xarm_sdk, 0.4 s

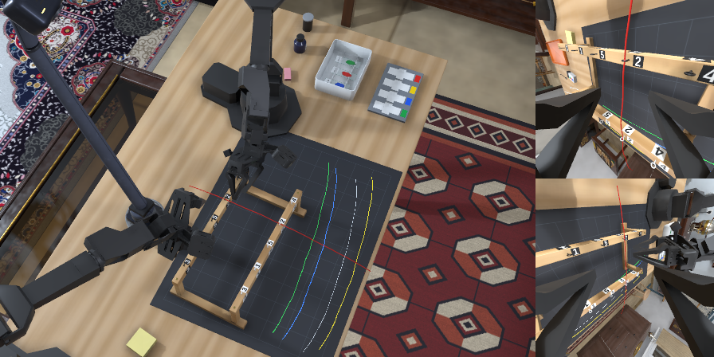R 180 5 218, 9 72 -69, -9 69 72, 66. L 199 142 135, 16 -62 -77, -4 78 -63, 54. Camera 648 -474 1469, -27 44 -86, 85 52 0
right.set_servo_cartesian([180.4, 5.1, 217.6, 133.7, 7.2, 179.8])
right.set_gripper_position(849)
left.set_servo_cartesian([199.4, 142.2, 135.3, -140.7, 5.7, -172.5])
left.set_gripper_position(700)

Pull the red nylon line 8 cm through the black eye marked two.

right.set_servo_cartesian([180.5, 5.2, 217.7, 133.7, 7.2, 179.7])
right.set_gripper_position(850)
left.set_servo_cartesian([188.0, 189.1, 182.3, -133.6, 8.3, -169.9])
left.set_gripper_position(848)
